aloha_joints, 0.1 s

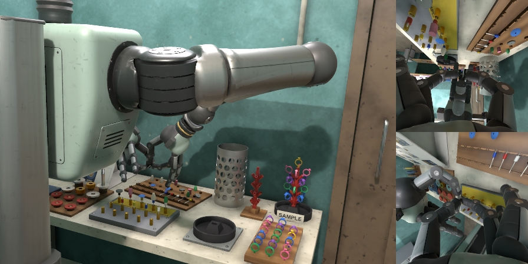R joints 101 43 -114 121 -32 7 -108, 451 -4 146, 1 64 -77, 9 -76 -64, 3, tips 0 -12 145, 23 79 144, 0 8 146, -23 79 145. L joints 98 47 -118 120 -25 8 -18, 450 14 125, 1 -71 -71, 100 1 0, 12, tips 0 16 129, 23 -101 130, 0 -13 131, -23 -97 134. Torso joints 723. Base. Camera -531 -540 500, 91 36 -22, 38 -92 5
[1.704, 0.814, -2.058, 2.091, -0.443, 0.147, -0.312, 0.09, 0.000, 0.016, 0.129, 0.023, -0.101, 0.130, 0.000, -0.013, 0.131, -0.023, -0.097, 0.134, 1.760, 0.753, -1.997, 2.105, -0.566, 0.130, -1.877, 0.02, 0.000, -0.012, 0.145, 0.023, 0.079, 0.144, 0.000, 0.008, 0.146, -0.023, 0.079, 0.145, 0.723, 0.000, 0.000, 0.000]

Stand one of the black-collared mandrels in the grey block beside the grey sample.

[1.724, 0.871, -2.065, 2.114, -0.461, 0.173, -0.346, 0.09, 0.000, 0.016, 0.129, 0.023, -0.102, 0.130, 0.000, -0.014, 0.130, -0.023, -0.103, 0.128, 1.784, 0.775, -1.992, 2.123, -0.588, 0.140, -1.862, 0.00, 0.000, -0.007, 0.142, 0.023, 0.078, 0.145, 0.000, -0.002, 0.142, -0.023, 0.078, 0.145, 0.723, 0.000, 0.000, 0.000]
